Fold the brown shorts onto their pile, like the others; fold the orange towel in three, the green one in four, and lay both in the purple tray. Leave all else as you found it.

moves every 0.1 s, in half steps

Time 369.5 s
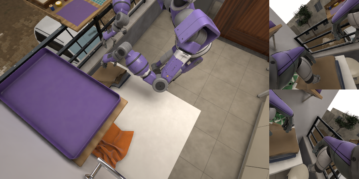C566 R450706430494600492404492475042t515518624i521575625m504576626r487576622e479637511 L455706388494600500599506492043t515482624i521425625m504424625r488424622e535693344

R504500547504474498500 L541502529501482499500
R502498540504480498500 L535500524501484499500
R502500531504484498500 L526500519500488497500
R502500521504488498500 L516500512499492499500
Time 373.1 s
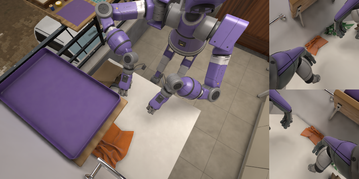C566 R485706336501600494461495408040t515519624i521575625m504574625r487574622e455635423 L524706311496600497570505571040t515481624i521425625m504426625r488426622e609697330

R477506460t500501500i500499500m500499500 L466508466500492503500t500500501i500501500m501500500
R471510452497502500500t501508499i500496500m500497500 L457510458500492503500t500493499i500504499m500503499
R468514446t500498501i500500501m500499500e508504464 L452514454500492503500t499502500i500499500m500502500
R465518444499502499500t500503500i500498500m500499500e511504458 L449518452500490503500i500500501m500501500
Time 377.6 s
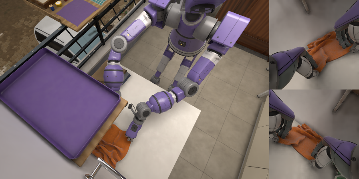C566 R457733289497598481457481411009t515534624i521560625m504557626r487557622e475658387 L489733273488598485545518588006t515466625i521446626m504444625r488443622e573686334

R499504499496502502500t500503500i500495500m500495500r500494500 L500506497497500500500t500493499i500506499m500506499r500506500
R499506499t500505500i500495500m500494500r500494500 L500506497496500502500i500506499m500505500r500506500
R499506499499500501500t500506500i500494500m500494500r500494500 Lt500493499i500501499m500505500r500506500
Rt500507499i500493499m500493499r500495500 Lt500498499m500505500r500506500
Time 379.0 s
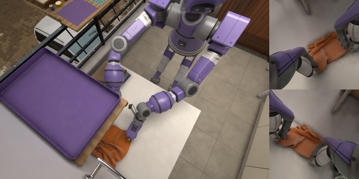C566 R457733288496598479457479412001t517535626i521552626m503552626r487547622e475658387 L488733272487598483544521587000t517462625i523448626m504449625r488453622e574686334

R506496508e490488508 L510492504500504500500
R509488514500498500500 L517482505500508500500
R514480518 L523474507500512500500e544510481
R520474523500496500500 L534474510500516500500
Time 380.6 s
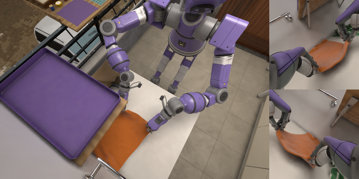C566 R480716309495596474467474409001t517536625i521553626m503551626r487547622e460651409 L520716283478597486573526563000t517462625i523448626m504450625r488453622e619692326

R535468521499496501500e495480509 L542470514499508501500
R532470518 L536472511499508501500
R526474516499498501500 L529476510500508500500
R519482512500498500500 L523482507500506500500
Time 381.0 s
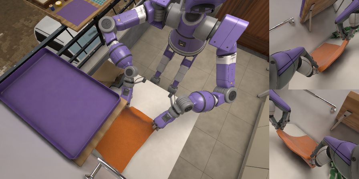C566 R486710313495596473469472409001t517536625i521553626m503551626r487547622e459648411 L527710286476596486577527558000t517462625i523448626m504450625r488453622e628689325

R513486506 L517488505
R507494504 L509496502500502500500
L501498501
R500500500
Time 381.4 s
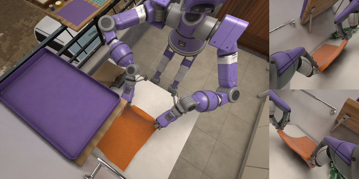C566 R488708314495596473470472409001t517536625i521553626m503551626r487547622e459647412 L530708286476596487578527556000t517462625i523448626m504450625r488453622e631688325

hold
hold
L501500501
R503500506501500501500 L503500506
R508502512503500500500 L508502512501498499500
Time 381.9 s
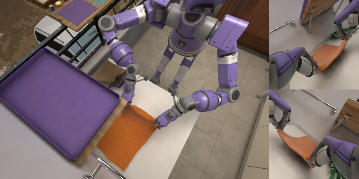C566 R489708315495596473470473408001t517536625i521553626m503551626r487547622e459647412 L530708287476596487578527557000t517462625i523448626m504450625r488453622e631688325

R512502522504500498500 L514504521504498496500
R516504530507502498500 L517504529505498494500
R520504537508502497500 L519504536505496494500
R523506540510502498500 L523504540505496491500
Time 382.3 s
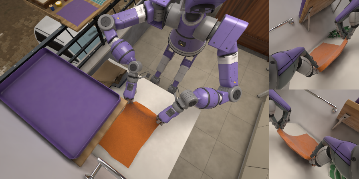C566 R492709321496597477469477408001t517536625i521553626m503551626r487547622e458647414 L533709293479597489577523559000t517462625i523448626m504450625r488453622e633689326

R525506541511502497500e497492506 L525506544507496490500e517496502
R525506541511504497500e497494506 L525506541507496493500
R525508541510504495500e499494504 L525508541507496493500
R526510543510502495500e500496503 L525508541508498491500
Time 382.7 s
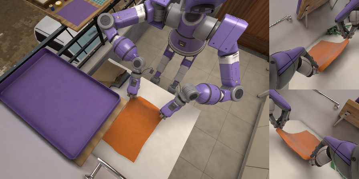C566 R498711331499599485466485407001t517536625i521552626m503551626r487547622e457646415 L539711303486599494577515562000t517462625i523448626m504450625r488453622e637689327

R526508540511502497500e499500504 L525506541507498490500
R526508540511502497500e500502503 L525506541507496490500
R526508540511502497500 L525508541508496491500
R525508538511502497500 L523510540508496491500
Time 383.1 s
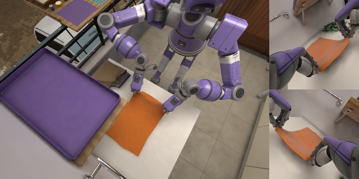C566 R503712340501600493464493407001t517536626i521552626m503551626r487547622e457646416 L545712312493600499576506565000t517462625i523448626m504450625r488453622e639689329

R523508534511502497500 L522508536507496493500
R520508532508502497500 L520508532507496493500
R517506523506502497500 L517506523
R512504516504502498500 L509504517503500497500
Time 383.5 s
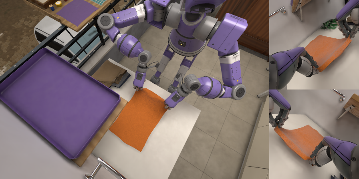C566 R507714346503600498463499407001t517535626i521552626m503551626r487547622e457647416 L549714318497600502574501567000t517462625i523448626m504450625r488453622e640690330

R506502508 L505502507503500497500
hold
L500500500
hold
hold
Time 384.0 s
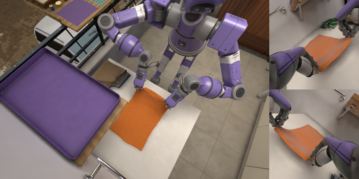C566 R508714347503600499463500407001t517535626i521552626m503551626r487547622e457648416 L549714319498600503574500567000t517462625i523448626m504450625r488453622e640690330

R501502501501500499500 L502502504
R503504506504500498500 L503504506503500497500
R508506512508500497500 L506506511505498494500
R512508516511502497500 L511508515508498491500
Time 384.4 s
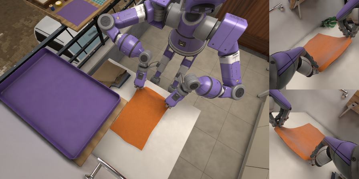C566 R509715348505600503462504407001t517535626i521552626m503551626r487547622e457648416 L550715321501600506574496567000t517462625i523448626m504450625r488453622e640690330

R512510519513502495500e501492490 L512512519509498490500
R514514523515502492500 L515514522511498488500
R517514526517502494500 L515514525512498487500
R518514527517502494500 L515512525512498487500
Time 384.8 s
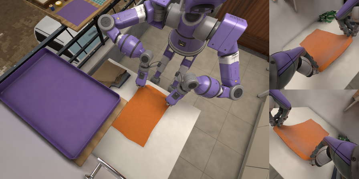C566 R513718354509599513461516409001t517535626i521552626m504551626r487547622e458647414 L554718326509599514572484568000t517462625i523448626m504450625r488453622e639691330

R517514523517502494500 L514514523512498487500
R514514521514502494500 L514512521511498488500
R511510518513502495500 L511510518508498491500
R509508514510502495500 L508508512505500494500
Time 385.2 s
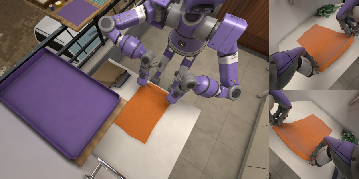C566 R515720358514596522461526412001t517535626i521551626m504551626r487547622e458648413 L557720330516597521569474567000t517462625i523448626m504450625r488453622e637692331

R505504507 L505506507504500496500
hold
L500500500
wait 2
R497500497 L497498497
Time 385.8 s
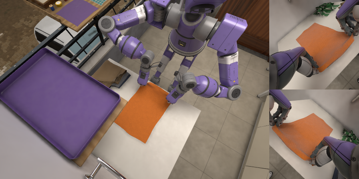C566 R516720359514596524461527412001t517535626i521551626m504551626r487547622e458648412 L557720331517596522569472567000t517462625i523448626m504450625r488453622e637692331

R495498493 L495498493500498500500
R491496486503502500500 L492496488501496499500
R486494479503504500500 L488494481501496499500
R480494474501504499500 L485494475501494499500
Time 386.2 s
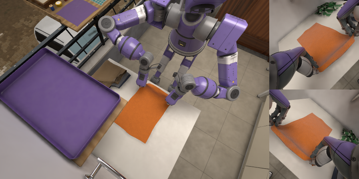C566 R514720356515596525460529413001t517535626i521551626m504551626r487547622e459648412 L555720328517596523567471568000t517462625i523448626m504450625r488453622e634692330

R479494470501504499500 L480494471501492499500
R477494469503506500500e501486490 L479494470501494499500
R477494469503506500500 L477494469503494497500
R476494467503506497500 L479496467503494497500
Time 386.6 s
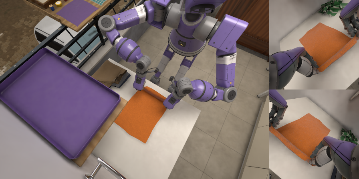C566 R509718349517595526456531415001t517535626i521551626m504551626r487547622e459646410 L550718321518595526563469571000t517462625i523448626m504450625r488453622e629692327

R476496467503506497500 L476496467503494497500
R477498469503506500500 L476498467501494499500
R477502466503504500500 L477502466501494499500
R477508469503504497500 L479508467501494499500
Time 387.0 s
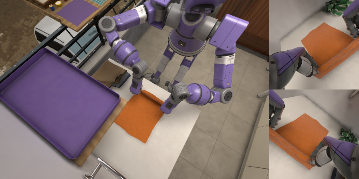C566 R504718342519594527454533418001t516535626i521551626m504551626r487547622e460645407 L546718314518594528559467573000t517462625i523448626m504450625r488453622e622691325

R479514470503504497500 L479514470503496497500
R480518471503504500500e508504483 L480518471503496497500i497512495
R480522471503504500500e509506481 L482522470501494499500
R482524473e509508481 L483524471501494499500
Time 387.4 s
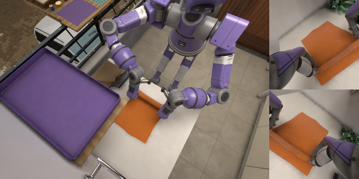C566 R500722336521593529452536420001t516535626i521551626m504551626r487547622e462647404 L541722308519593531556464575000t516462625i522448626m504450625r488453622e618691324

R483526474503502497500 L483524474503498497500
R482524475503502497500 L483522477504498498500
R485522478503502497500 L486522479
R489520485 L491520483501498499500
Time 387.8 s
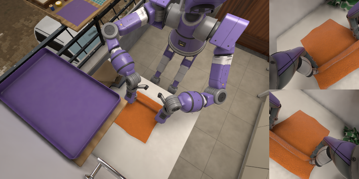C566 R497727331524592531451539422001t516535626i521551626m504551626r487547622e463649400 L538727303520592533554461575000t516462625i521448626m504450625r488453622e613691324

R492514490 L494516489
R497508494501500501500 L495510493
hold
hold
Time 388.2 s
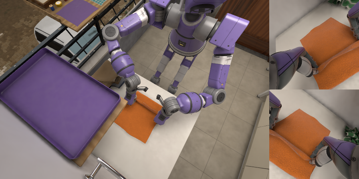C566 R496729330523592531451539422001t516535626i521551626m504551626r487547622e464650399 L538729302520592534554461575000t516462625i521448626m504450625r488453622e612691324

R499500501
hold
R499500499
R498500496501502499500 L498500496501500499500
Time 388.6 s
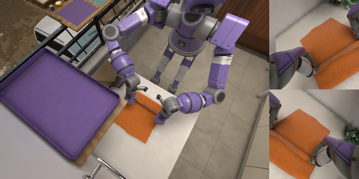C566 R496729330523592531451539422001t517535626i521551626m504551626r487547622e464650399 L538729302520592533554461575000t516462625i521448626m504450625r488453622e612691324

R495500493 L495500493
R492500490503502497500 L492500490504498498500
R491500486 L491500489504498498500
R492502485504502498500 L489500485504496498500
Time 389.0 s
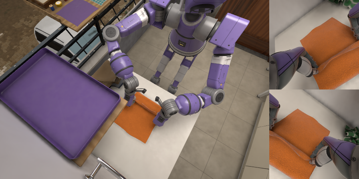C566 R494729328525591533451541423001t516535626i521551626m504551626r487547622e465651398 L536729300521591536553458574000t516462625i521448626m504450625r488453622e609690324

R491504486504502498500 L491504483503496497500
R489506488503502497500 L492506488
R492508490501502499500 L494508492501498499500
R495506493 L495506493
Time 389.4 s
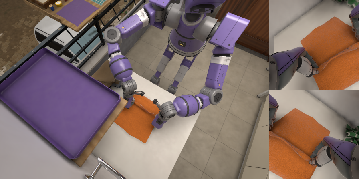C566 R493730326527590534450543425001t516535626i521551626m504551626r487547622e467652396 L534730298522590538550456575000t516462625i521448626m504450625r488453622e606689323

R498504496500502500500 L497504494
hold
L500502500
hold
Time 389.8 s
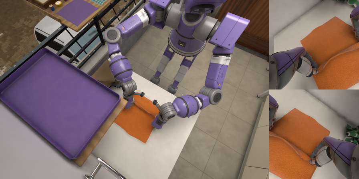C566 R493730325527590534450543425001t516535626i521551626m504551626r487547622e467652395 L534731297521590538550457575000t516462625i521448626m504450625r488453622e606689323

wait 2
R497500500 L497500500
R496500502499500501500 L496498502499500501500
R493500502497500503500 L494498503496500502500
R493500502496500504500 L494500503494500503500
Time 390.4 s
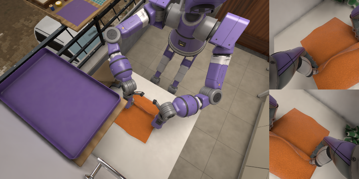C566 R492730325526591533449542425001t516535626i521551626m504551626r487547622e467652396 L533730297521591537551458575000t516462625i521448626m504450625r488453622e606689323

R496500502
hold
hold
R499500499496500502500 L500500497497500503500t501482493
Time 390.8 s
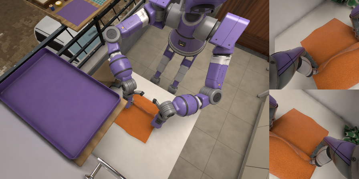C566 R491730325525591532449541424001t516535626i521551626m504551626r487547622e466652396 L533730297520591535551460576000t516462625i521448626m504450625r488453622e606690324

R498500496490500505500t500514495i500497498m501500498r500506500 L497500494493500505500t500490496i499505498m500498500r499494500
R495498493488500508500t499498498i500514501m500512500r499516501e496492507 L494498492488500508500t500505499i500487501m499487501r499485501
R492498488485500511500t499487499i500519500m500516500r499524500 L492500490484500512500t499515500i500482500m500480501r499477500
R488500484484500512500t498483500i499517500m500519500r500519500 L491500483484500512500t500518500i500482500m500482500r500482500
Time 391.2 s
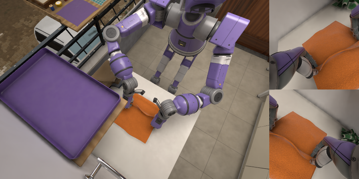C566 R490730323520595524447531421012t516534624i521562626m504560626r486561623e465651398 L532730296514595528553469579012t515466624i521439627m504439625r487440623e608690324

R488504481485500511500t499486500i500511499m500513499 L486502479485500511500i500488499m500488500r501491499
R483502477486500509500t500495500m500506500r501504499 L483502477486500509500t500506500m500495500r501494499
R483502474488500508500t500499500m500501500 L483504477488500508500t500501500i500499499
R485502475489500506500 L483502477489500506500r500497500
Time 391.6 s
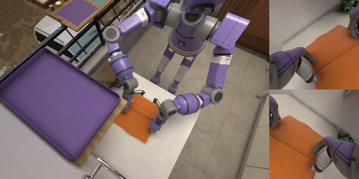C566 R486731318514598514445519419036t515521624i521572625m504572626r487572621e466652398 L528731290508598518555481581037t515479624i521427625m504428625r488428621e609691325

R483500477492500506500 L483500477492500506500
R483500477493500505500 L483500474493500505500
R485500475494500503500 L483500474494500503500e490492491
R485496475494500503500e506496487 L483496474494500503500e487490491
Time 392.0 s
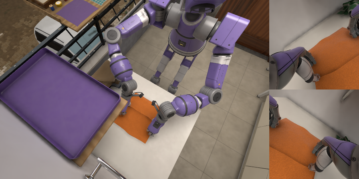C566 R483731313510599509445513418036t515521625i521573625m504572626r487573621e467654396 L524731285505599513556487582036t515479624i521428625m504428625r488427622e606690324

R483490477 L485490478e487490494
R482484478497500503500 L485484478497500503500
R485486481 L485486481497500503500
R485482478496500502500 L483484480
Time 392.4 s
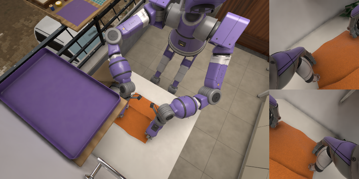C566 R479728309509599507445511418036t515521625i521573625m504572626r487573621e468652394 L521729280503599511556489582036t515479624i521428625m504428625r488427622e603688323

R483486477 L482486478497500503500
R482492478499500501500 L482490478
R482498478499500501500 L483496477497500500500
R483500477 L483500477
